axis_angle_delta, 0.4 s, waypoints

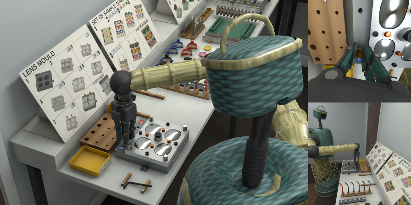R 731 5 74, -1 0 -100, -93 -36 1, 23. Base. Camera -404 477 1115, 72 -37 -59, -47 -88 -1

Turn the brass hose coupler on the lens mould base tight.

position: 0.0 0.0 0.0; rotation: 0.02 0.07 -1.00 0.6; gripper: 3.4
base: 0.0 0.0 0.0
